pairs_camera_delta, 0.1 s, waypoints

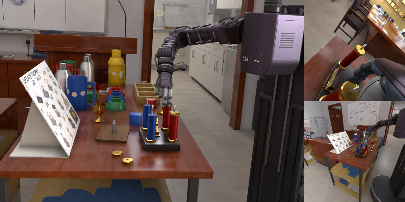R 59 6 1447, -5 97 24, -3 24 -97, 50, tips 13 8 105, 20 70 106, 5 70 105, -8 34 55, -18 33 50. Base. Camera 1245, 5 -97 -23

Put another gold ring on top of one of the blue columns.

position x=+0 y=-32 z=-9 rotation rx=-0.1 ry=+0.6 rz=+0.0 grip=+1 thumb thumb_x=+0 thumb_y=+0 thumb_z=+0 index index_x=+0 index_y=+0 index_z=+0 middle middle_x=+0 middle_y=+0 middle_z=+0 ring ring_x=+0 ring_y=+0 ring_z=+0 little little_x=+0 little_y=+0 little_z=+0 | base forward=+0 left=+1 turn_left=+0.0
